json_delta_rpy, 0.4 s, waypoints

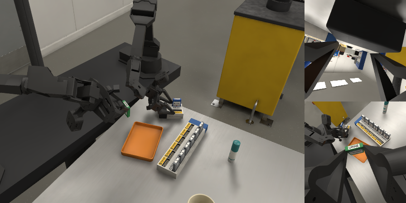R 394 -81 1101, 14 73 -67, 94 -30 -14, 34. L 375 233 887, 66 50 -55, -64 76 -8, 66. Camera 852 -540 1644, -47 62 -63, 78 62 3

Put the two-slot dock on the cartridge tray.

{"right": {"grip": 0.36}, "left": {"position": {"x": 7.6, "y": 3.9, "z": -22.4}, "rotation": {"roll": 3.9, "pitch": 3.2, "yaw": -0.1}}}
